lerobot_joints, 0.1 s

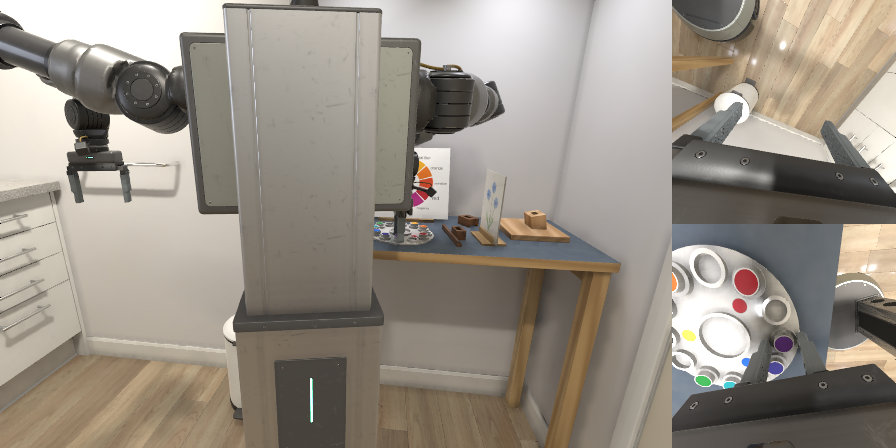R joints 95 41 -118 136 -70 -15 95, 356 -272 848, 0 0 -100, -100 6 0, 38. L joints -13 111 2 122 -69 12 127, 343 533 974, 0 0 -100, 0 100 0, 110. Torso joints 720. Base. Camera -603 3 1170, 95 -9 -28, -9 -100 0
{"right_j1.pos": 95.0, "right_j2.pos": 41.3, "right_j3.pos": -118.0, "right_j4.pos": 136.4, "right_j5.pos": -69.7, "right_j6.pos": -14.9, "right_j7.pos": 95.1, "right_grip.pos": 34, "left_j1.pos": -13.0, "left_j2.pos": 111.0, "left_j3.pos": 2.4, "left_j4.pos": 121.7, "left_j5.pos": -69.5, "left_j6.pos": 11.5, "left_j7.pos": 126.7, "left_grip.pos": 100, "t1.pos": 720.1, "forward.pos": 0.0, "left.pos": 0.0, "turn_left.pos": 0.0}

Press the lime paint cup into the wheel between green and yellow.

{"right_j1.pos": 95.6, "right_j2.pos": 41.3, "right_j3.pos": -117.8, "right_j4.pos": 136.9, "right_j5.pos": -70.0, "right_j6.pos": -14.3, "right_j7.pos": 95.6, "right_grip.pos": 34, "left_j1.pos": -13.0, "left_j2.pos": 111.0, "left_j3.pos": 2.4, "left_j4.pos": 121.7, "left_j5.pos": -69.5, "left_j6.pos": 11.5, "left_j7.pos": 126.6, "left_grip.pos": 100, "t1.pos": 720.1, "forward.pos": 0.0, "left.pos": 0.0, "turn_left.pos": 0.0}
